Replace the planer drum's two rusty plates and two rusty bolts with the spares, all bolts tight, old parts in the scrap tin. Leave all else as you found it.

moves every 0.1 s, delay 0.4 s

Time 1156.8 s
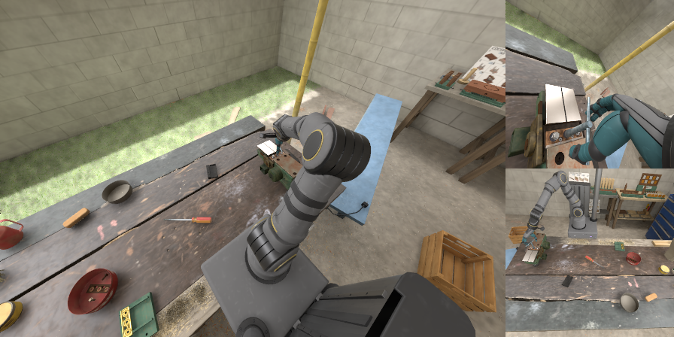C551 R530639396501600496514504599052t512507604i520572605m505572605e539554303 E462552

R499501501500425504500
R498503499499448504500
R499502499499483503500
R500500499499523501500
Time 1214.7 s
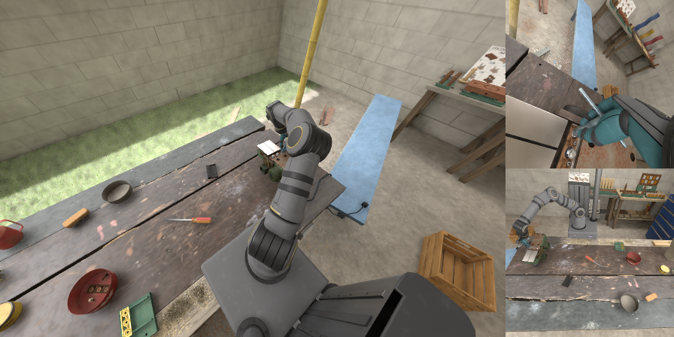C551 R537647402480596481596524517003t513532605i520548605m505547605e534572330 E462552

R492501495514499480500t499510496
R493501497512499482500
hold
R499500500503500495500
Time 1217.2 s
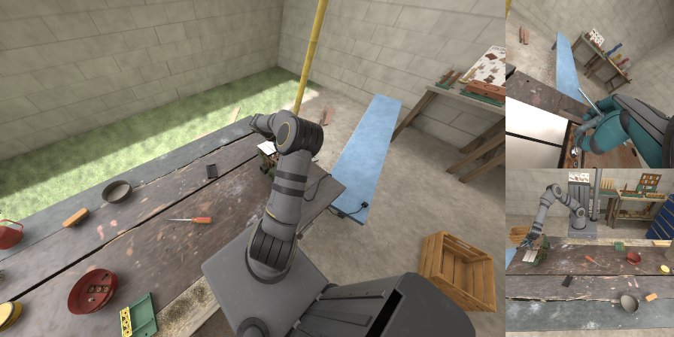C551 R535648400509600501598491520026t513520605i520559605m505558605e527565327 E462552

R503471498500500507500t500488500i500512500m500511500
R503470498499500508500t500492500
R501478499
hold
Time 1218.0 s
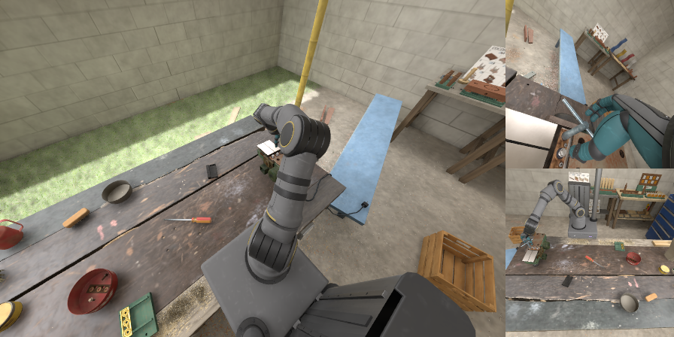C551 R535638400501600500598499520052t513507605i520572605m505571605e528561322 E462552

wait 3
R500500502500479500500e508492486
R501500503500457500500
R501500503500438500500
R501499502500430500500
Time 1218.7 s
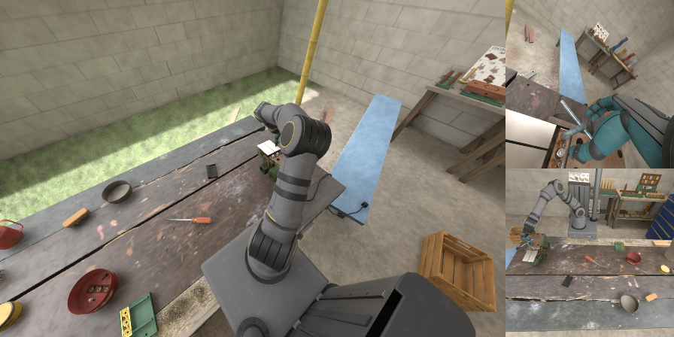C551 R535637400500600500598500520053t513507605i520572605m505572605e528561322 E462552

R500500501500426500500e525488462
R500500501500425501500
R500500501500425501500
R501498503501425501500e585549479
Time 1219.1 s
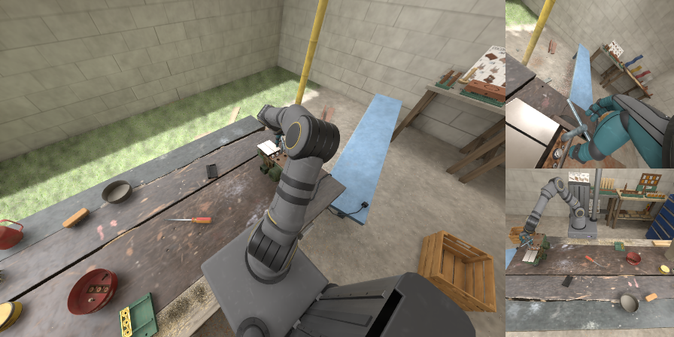C551 R536638400500600499587500549053t513507605i520572605m505572605e530558316 E462552

R502496505503425501500
R503494505504425502500
R503494504503425503500
R501496503502425503500
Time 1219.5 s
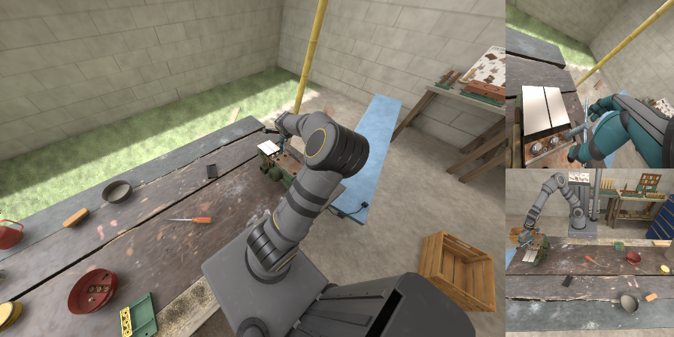C551 R535639400500600496528503596053t513507605i520572605m505572605e540556307 E462552

R499499502501425502500e505567546
R497501501500428502500
R497502500500446502500
R497502499500471502500
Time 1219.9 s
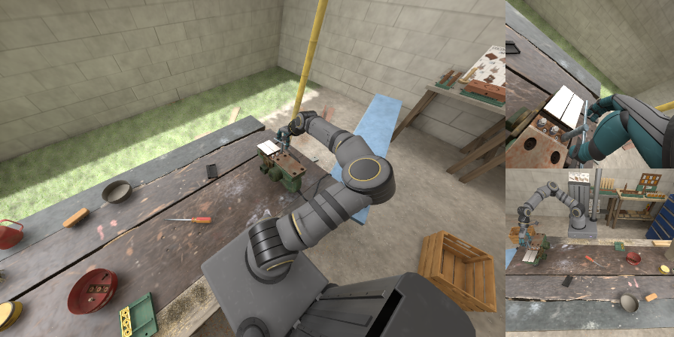C551 R535638402502600498453503588053t513507605i520572605m505572605e564578305 E462552

R499500499500510501500
R501497499500544500500e518480463
R502494498500568499500
R501491497500579500500
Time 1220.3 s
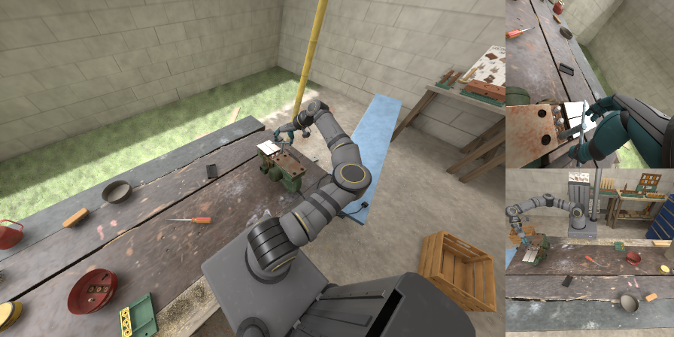C551 R535637402501600500406501534053t513507605i520572605m505572605e564595318 E462552

R499490497501583501500
R498492496501585501500
R498493496501585501500e409406493
R499491496502586500500e402427506
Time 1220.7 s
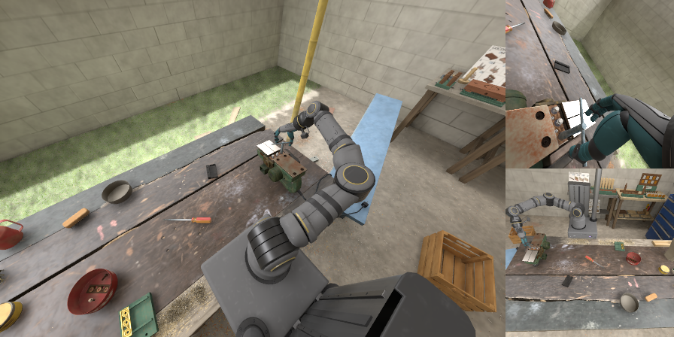C551 R536637402502600499417502556053t513507605i520572605m505572605e567592313 E462552

R500488498504586499500e416457516
R501488500504587498500e440483527
R500490501504587497500e461504538
R500493501503587497500e475520549
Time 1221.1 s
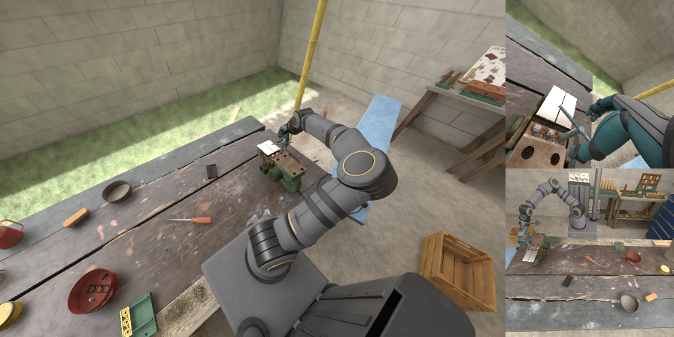C551 R535635401501600496489504599053t513507605i520572605m505572605e554564304 E462552

R498496500502587497500e480533557
R496498499500587497500e481544561
R495499499499587497500e480555562
R495501499498582498500
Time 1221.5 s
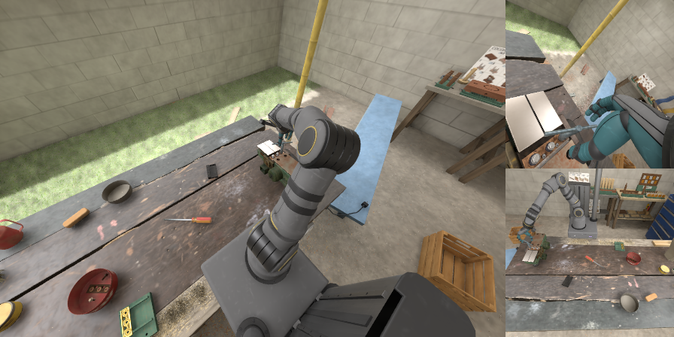C551 R536633400498600497570503571053t513507605i520572605m505572605e533555310 E462552

R495505499498561498500
R496510498498537498500
R497515498
R499517498499502499500
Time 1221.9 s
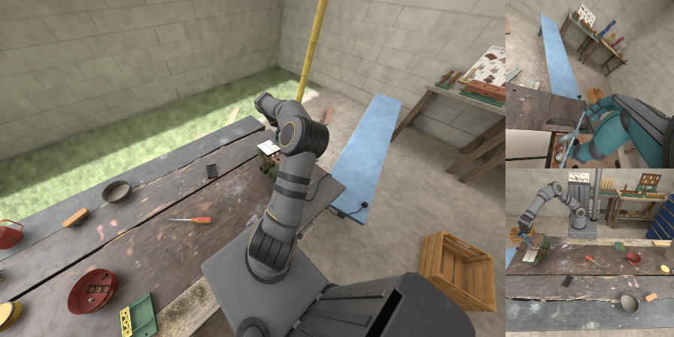C551 R536632401498600501599502488053t513507605i520572605m505572605e527565327 E462552

R500514499500477500500
R501508500500451500500e513463471
R501503499500431501500e517449456
R502500499500420500500
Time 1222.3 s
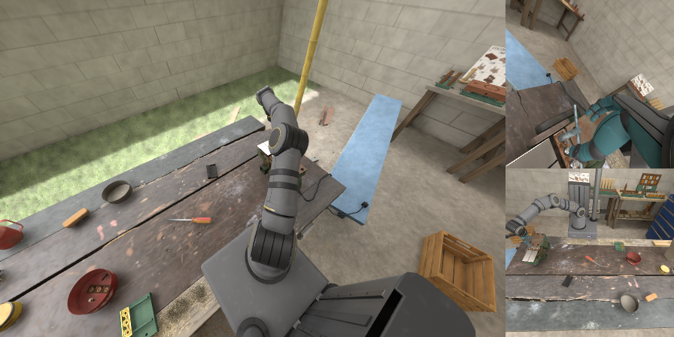C551 R535634400500600500580500440053t513507605i520572605m505572605e523578337 E462552

R501499499500416500500e517451443
R501499499500415500500
R500500499499414500500
R500500499499414500500e525481452
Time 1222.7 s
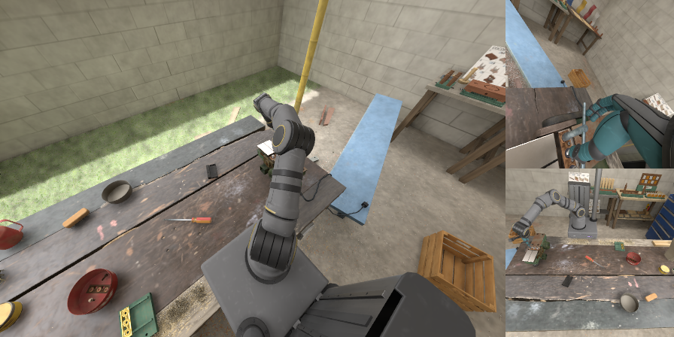C551 R535637401500600500596500472053t513507605i520572605m505572605e526571331 E462552

R500501500500416500500
R500500502501419500500e568522469
R501498504502421501500
R502495505503422501500
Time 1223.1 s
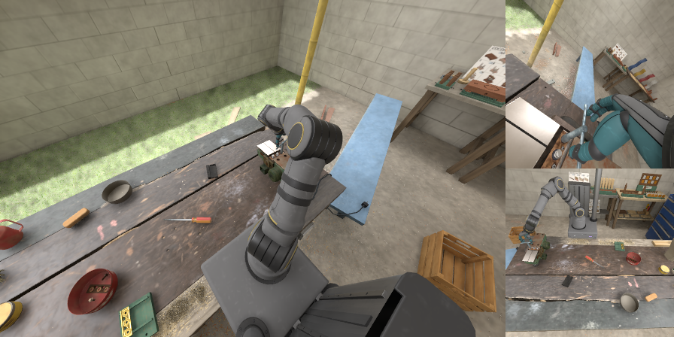C551 R536638401499600499583501556053t513507605i520572605m505572605e531557315 E462552

R504492505503421502500
R504493505503419503500
R502496504501416503500
R500500502500415504500e498572555
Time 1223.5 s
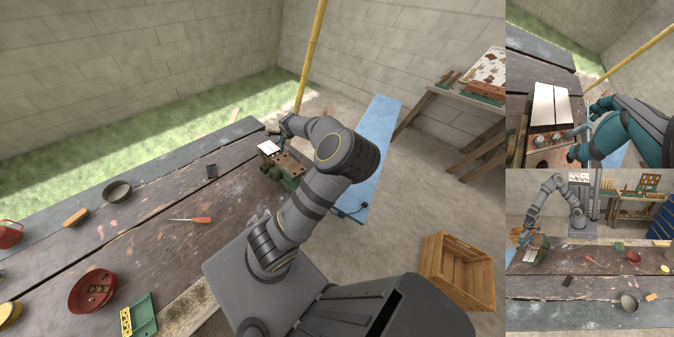C551 R535639400501600496511504599053t513507605i520572605m505572605e547560306 E462552

R498502500500429504500
R497503499499453504500
R498503498499475503500
R498502498499490501500
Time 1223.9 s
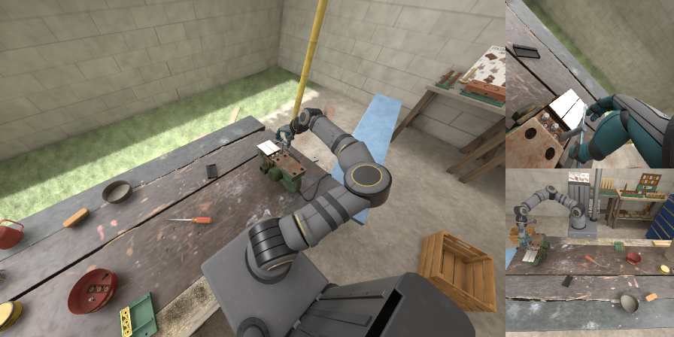C551 R535637402503600499435503576053t513507605i520572605m505572605e567586308 E462552

R499501499
R499500500
hold
hold
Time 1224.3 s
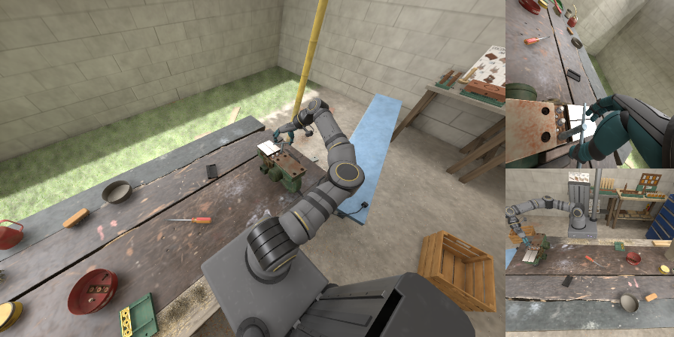C551 R535637402500600500403500525053t513507605i520572605m505572605e563598321 E462552

R500499500500516500500
R501498500500540499500
R501495499500563499500e521465448
R501492498500577500500e510444444
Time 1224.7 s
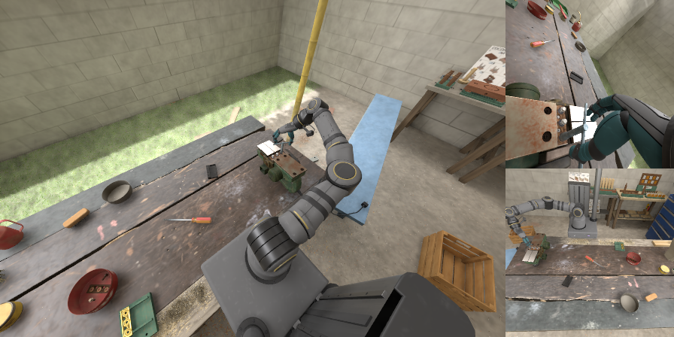C551 R535638402500600500402500522053t513507605i520572605m505572605e562598322 E462552

R500490497501582501500e486423452
R499490497502584501500e454404467
R498492496502585501500e423401485
R499492496502585501500e405415500
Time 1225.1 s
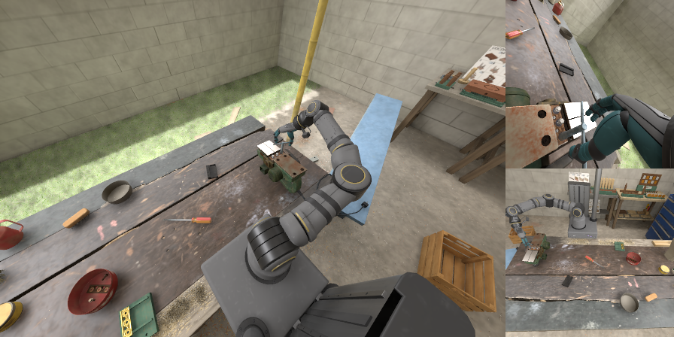C551 R536637402502600499413502549053t513507605i520572605m505572605e566594315 E462552

R500490497503586500500e409442513
R501489499504586499500e429471524
R500489500504587498500e452495535
R499492501503587497500e469514546
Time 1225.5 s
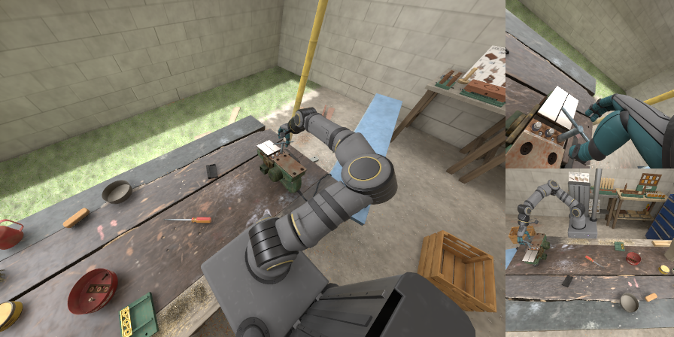C551 R535635402501600497481503598053t513507605i520572605m505572605e558568303 E462552

R498495500502587497500e477528556
R497497500500587497500e480540561
R496499499499587497500
R495500499498586498500
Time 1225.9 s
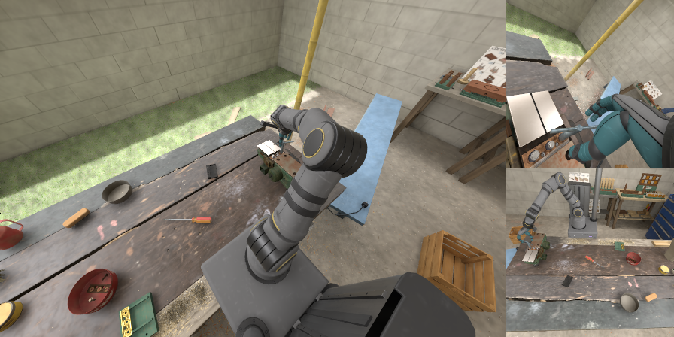C551 R536633400498600498564503577053t513507605i520572605m505572605e535555309 E462552

R494504498498570498500
R495508498498546499500
R496513498
R498517499
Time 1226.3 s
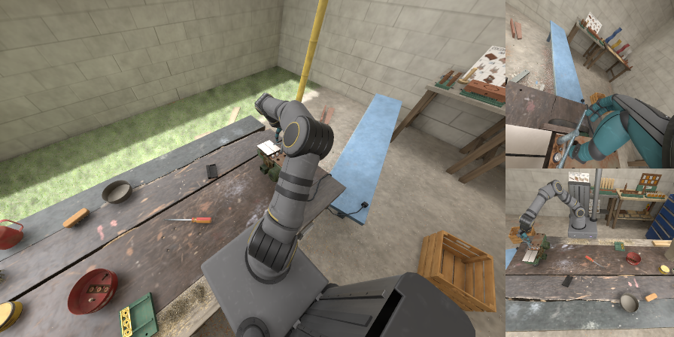C551 R536632401498600501600502497053t513507605i520572605m505572605e529564325 E462552

R499516499499487500500e506496496
R501511500499461500500e513473479
R502505499500438500500e518455462
R502500499500423500500e519447450
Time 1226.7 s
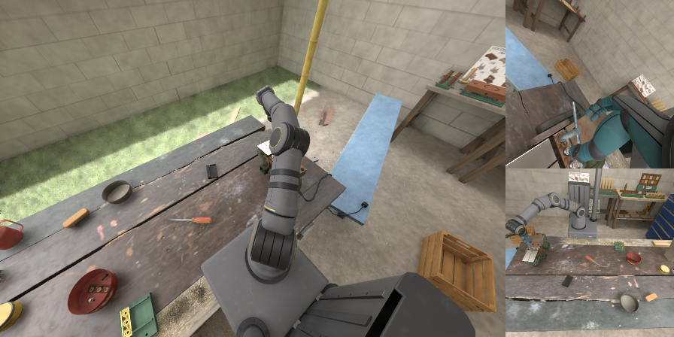C551 R535633400500600501581500441053t513507605i520572605m505572605e524577337 E462552

R501499499500417500500
R500499499500415499500
R500500499500414499500e518464443
R500500499500414500500
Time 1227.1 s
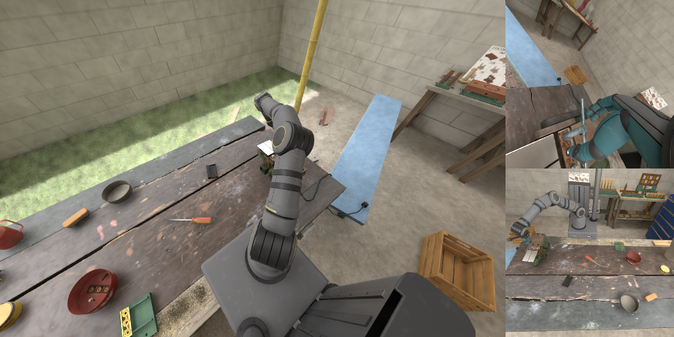C551 R535637401500600500593500464053t513507605i520572605m505572605e526573333 E462552

R500501499499415500500e535491456
R500501501500418500500
R500499503501420501500
R502496505502422501500e590566482
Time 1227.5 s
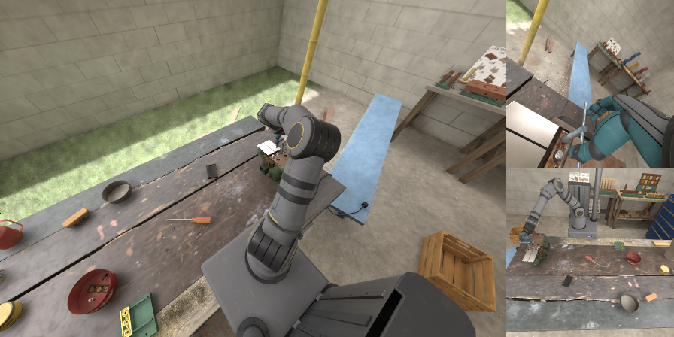C551 R536637401500600500588500548053t513507605i520572605m505572605e532558317 E462552

R503494506503422502500
R504493505503420503500
R503495504502417503500
R501499502501415503500
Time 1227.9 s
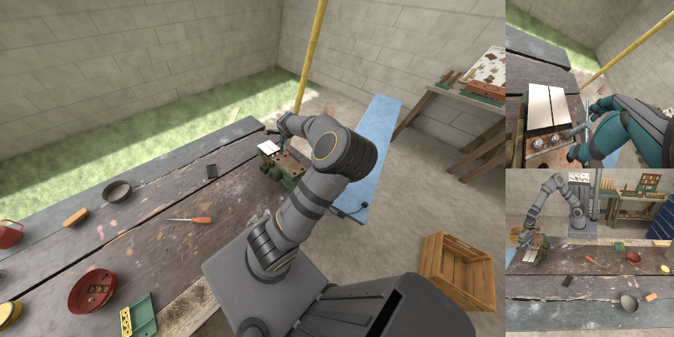C551 R535639400501600496519504598053t513507605i520572605m505572605e545558306 E462552

R498502501500421503500
R497503499499442503500
R497502499499474503500e490519522
R499500499499515502500
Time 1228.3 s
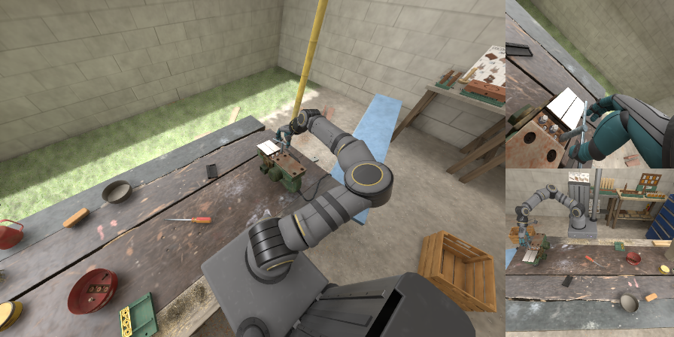C551 R535637402503600499441503581053t513507605i520572605m505572605e567584307 E462552

R501496499500549501500
R502493498500571500500
R500491497500581500500e497430448
R499491496501584501500e468410460
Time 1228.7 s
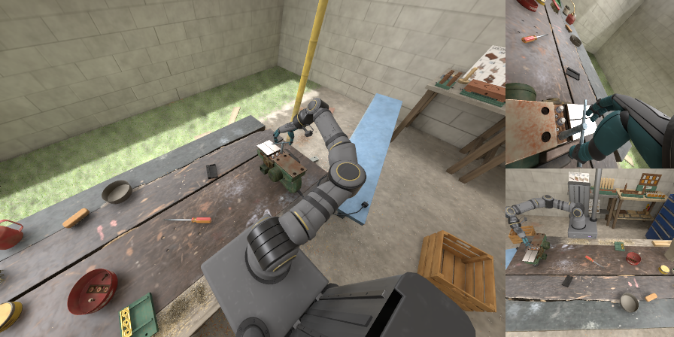C551 R535637402501600500404501527053t513507605i520572605m505572605e563597320 E462552

R498492496501585501500e435401478
R498492496502585501500e410407494
R499491497502585501500e405430508
R500490498503586500500e420459519
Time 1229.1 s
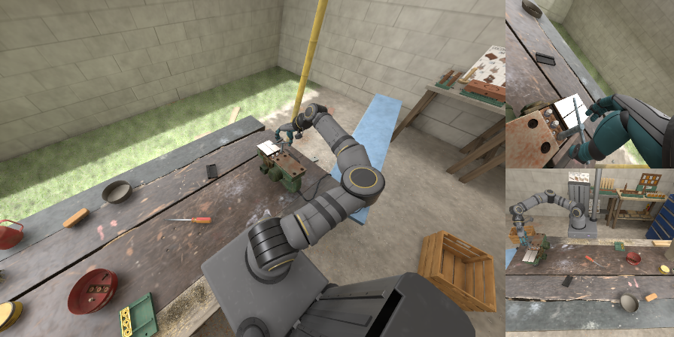C551 R536635402502600499434502575053t513507605i520572605m505572605e567586308 E462552

R501489500504587498500e443486530
R501491500504587497500e463507542
R499493501503587497500e475522552
R498496500501587497500e480535559
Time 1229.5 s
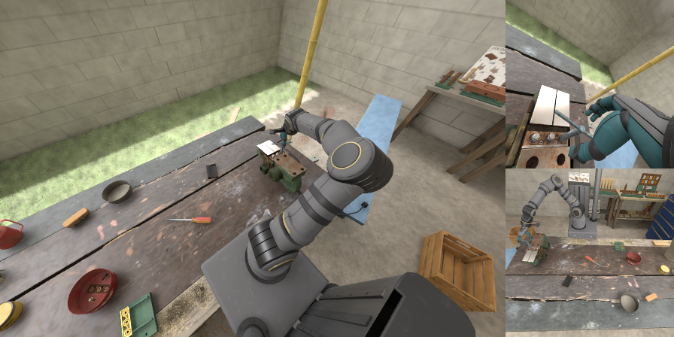C551 R535634401500600496515504599053t513507605i520572605m505572605e547559304 E462552

R496499499500587497500e480546563
R495501499498587498500e478557563
R495503498498579498500e478560556
R495507498498556499500
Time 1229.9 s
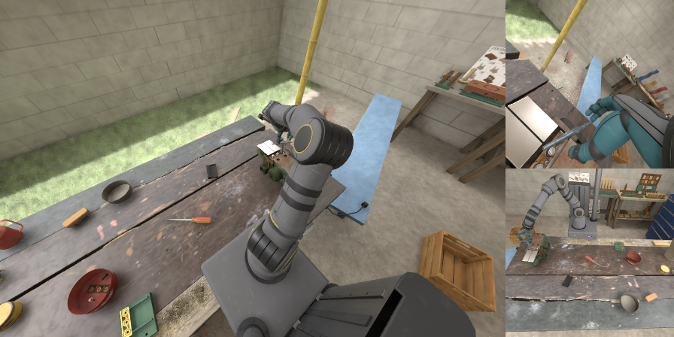C551 R536632401498600499587502550053t513507605i520572605m505572605e532557314 E462552

R496511498498532499500
R497515498
R498517499
hold
